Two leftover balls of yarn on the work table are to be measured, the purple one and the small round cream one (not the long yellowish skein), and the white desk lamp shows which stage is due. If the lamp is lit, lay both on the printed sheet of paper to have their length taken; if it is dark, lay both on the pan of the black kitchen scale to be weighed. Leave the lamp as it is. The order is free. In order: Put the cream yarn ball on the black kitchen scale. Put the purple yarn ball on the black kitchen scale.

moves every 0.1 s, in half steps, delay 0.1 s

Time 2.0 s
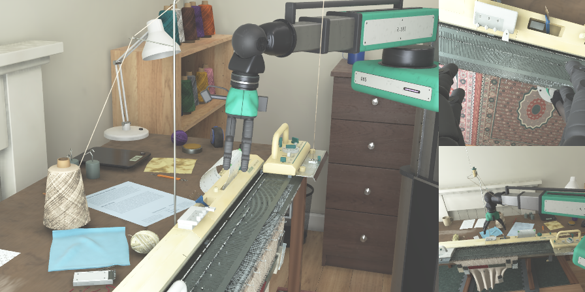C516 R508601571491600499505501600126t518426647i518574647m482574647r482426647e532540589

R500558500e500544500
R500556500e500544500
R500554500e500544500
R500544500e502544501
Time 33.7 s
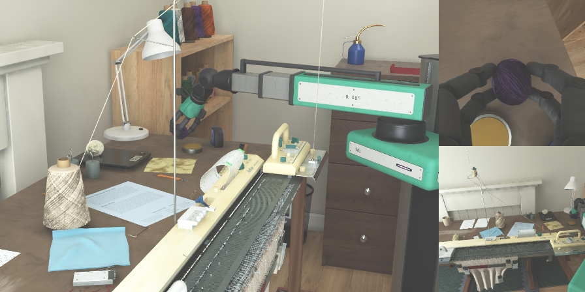C516 R466641791458584535558495581034t518475646i518525646m482526646r482475646e514590757

R500446500t500502499i500497499m500497499r500504499e503456497
R500450500t500501500i500498500r500503500e500456500
R500456500t500501500i500499500m500499500r500502500e499456502
R500468500i500498500m500497500e495464504
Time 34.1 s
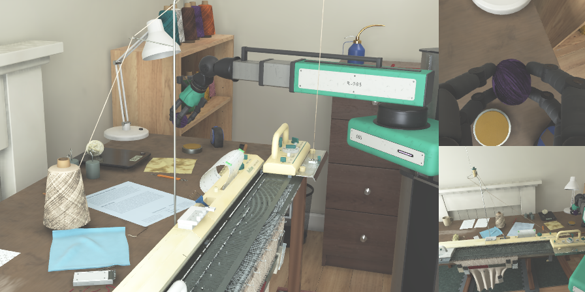C516 R466630791458584535558495581035t518474646i518525646m482526646r482474646e514580757

Rm500498500r500503499
Rt500501500i500499500r500502499
Rm500499500
Rr500501500
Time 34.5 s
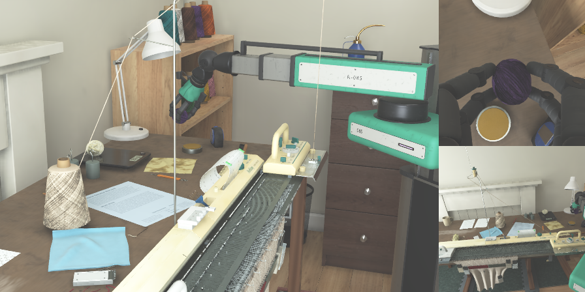C516 R466628791459584534558496581036t518474646i518526646m482526646r482474646e513576757

Rt501500500i500500499
R496500495t500502499i500496499m500496499r500504499
R487500485498498501500t500504499i500493498m500493498r500507498
R472500471498494501500t500505499
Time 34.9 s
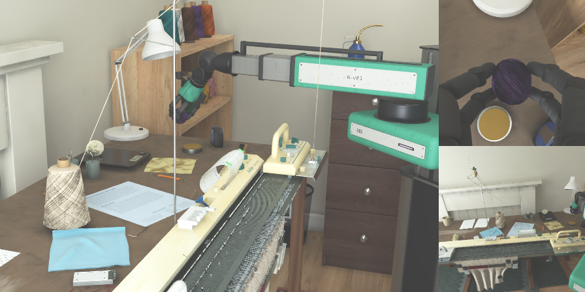C516 R466628790458584534558496582036t519474646i518526646m482526646r482474646e513576757

R454500453498488501500t500507499i500492498m500491498r500509498
R441500438498486501500
R434498428499484502500r500509498
R432498427499484502500i500492498
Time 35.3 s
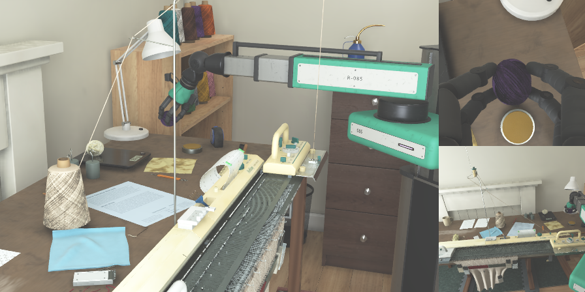C516 R455628779455585529551497586033t519476646i518525646m482525646r482475646e506576751

R430498427499484502500
R430498427499484502500
R431498425499484502500
R431498425499484502500
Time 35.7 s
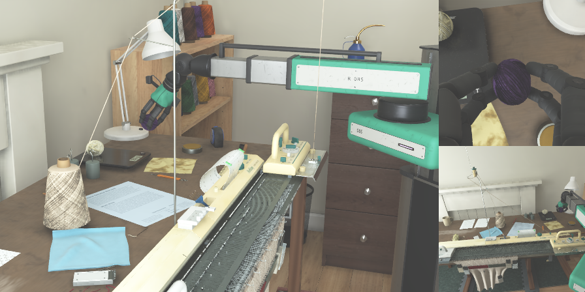C516 R440627762451584523540498592032t518476646i518525646m482525646r482476646e495576741

R430496427499484504500
R433496431499484504500
R441496436499486504500
R450496446499488504500
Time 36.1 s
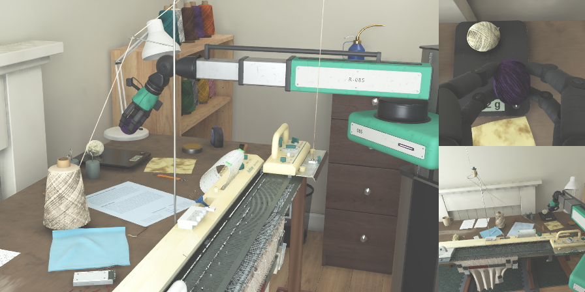C516 R425627746446583517529499596032t518476646i518524646m482525646r482476646e483576730

R466498462499490502500i500493499
R478498477
R491498490
hold
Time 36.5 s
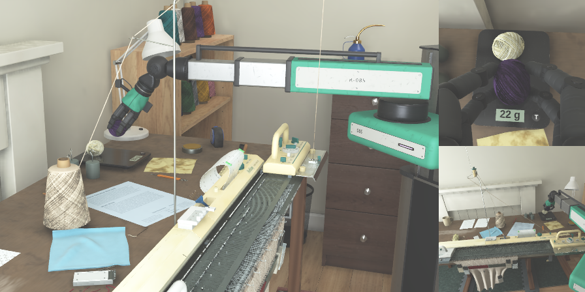C516 R418626738444582513523500597031t518477646i518524646m482524646r482476646e477576724

R500500500
R500500500
R500502500
R501512502e501512502
R500528500e502530501
R500544500e498540501
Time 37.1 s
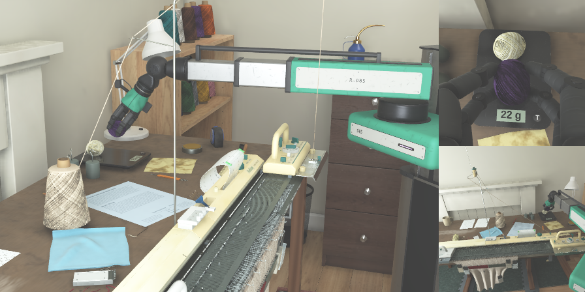C516 R418627738444582513523500597031t518477646i518524646m482524646r482476646e477577724

R500554500e494544502
R500554500e494544502
R500552500e498544501
R500546500e502544499
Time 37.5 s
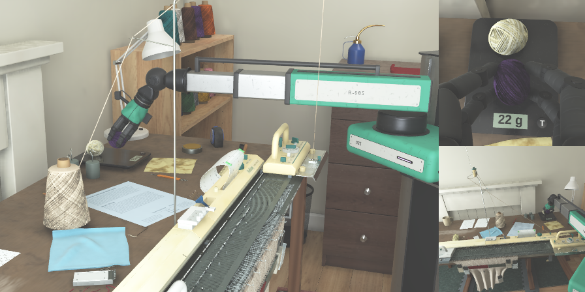C516 R418637738445583513523500597031t518477646i518523646m482524646r482476646e476586724

R500530500i501494498m501493498e506536500
R500512500i501494498m501493498e506516500
Ri501494498m501493498r501508498
Rr501507498
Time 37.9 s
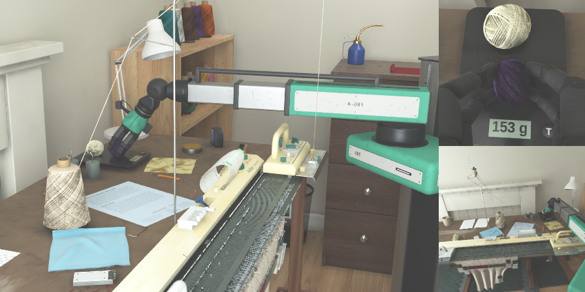C516 R418644738444582513523500597031t518477646i518523646m482524646r482476646e477593724

Rr501507498
Ri501494499r501507498
Rt500503499i500496499m500496499r500504499
Rt500501500i500499500m500499500r500501500
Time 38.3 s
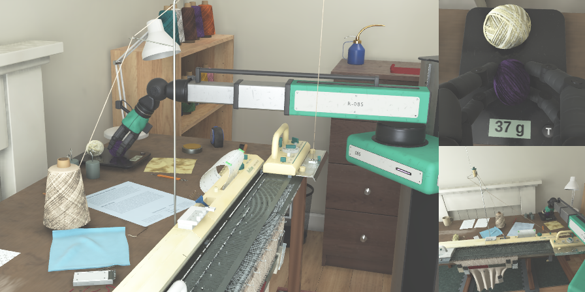C516 R418643738444582513523500597031t518477646i518523646m482524646r482476646e477593724

Rt500499500i500501500m500501500r500499500
Rt500497500i500502500m500503500r500497500
Rt500496500i500504500m500504500r500496500
Rt500493500i500507500m500506500r500494500
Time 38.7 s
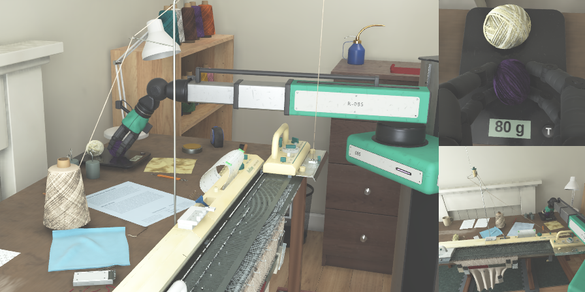C516 R418643738444582513523500597035t518474646i518525646m482526646r482474646e477593724

Rt500486500i500515500m500514500r500486500
Rt500486500i500515500m500514500r500486500
Rt500490500
Rm500505500r500495500
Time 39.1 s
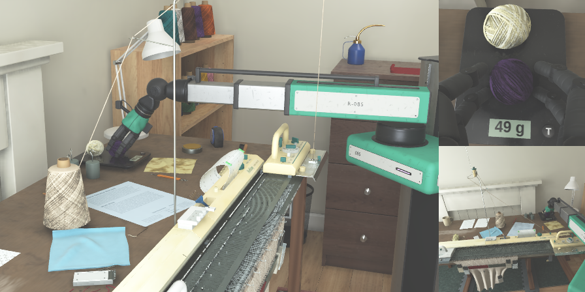C516 R418643738444582513523500597061t518461646i518538646m482538646r482462646e477593724

hold
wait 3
R500498500
R500488500e502488499
R500474500e502474499
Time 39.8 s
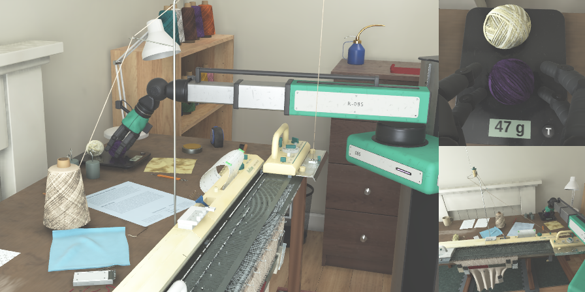C516 R418643738444582513523500597070t518457646i518543646m482543646r482458646e477593724

R500458500e504462499
R500448500e506456500
R500442500e510456499
R500444500e506456500
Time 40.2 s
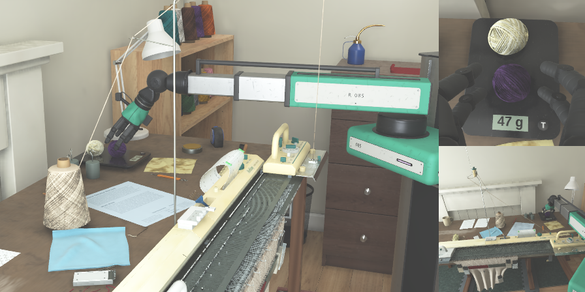C516 R418635738444582513523500597070t518457646i518543646m482543646r482458646e477585724

R500448500e504456499
R500450500e500458500
R500448500e502456499
R500448500e502456499
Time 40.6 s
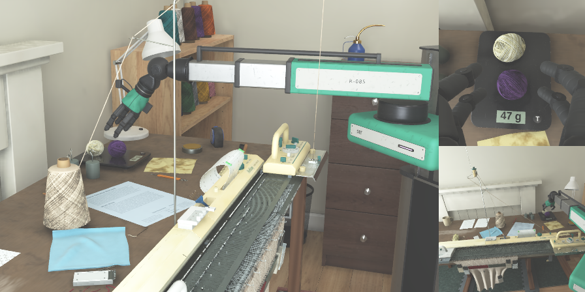C516 R418625738443581514523500597070t518457646i518543646m482543646r482458646e477575724

R500454500e498456501
R500468500e494464502
hold
hold
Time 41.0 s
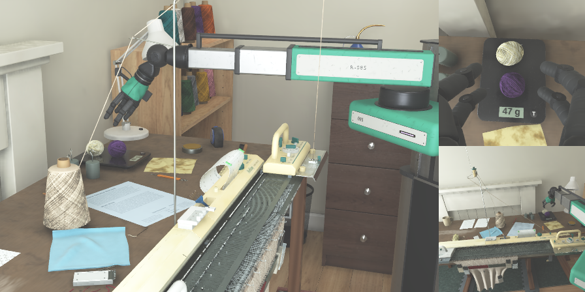C516 R418616738444582513523500597070t518457646i518543646m482543646r482458646e477566724

hold
hold
hold
hold
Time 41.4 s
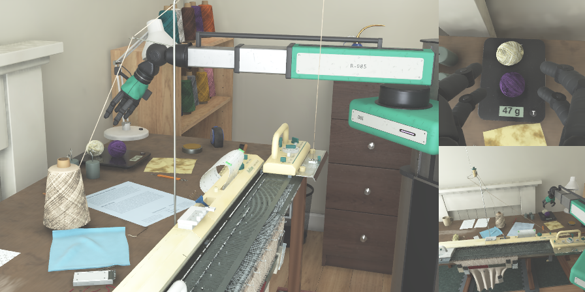C516 R418616738444582513523500597070t518457646i518543646m482543646r482458646e477566724

hold
hold
hold
hold
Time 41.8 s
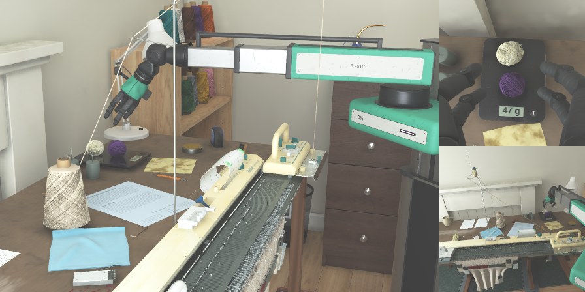C516 R418616738444582513523500597070t518457646i518543646m482543646r482458646e477566724

hold
hold
hold
hold
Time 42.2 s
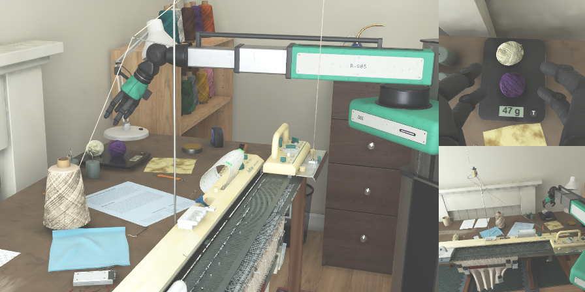C516 R418616738444582513523500597070t518457646i518543646m482543646r482458646e477566724

done
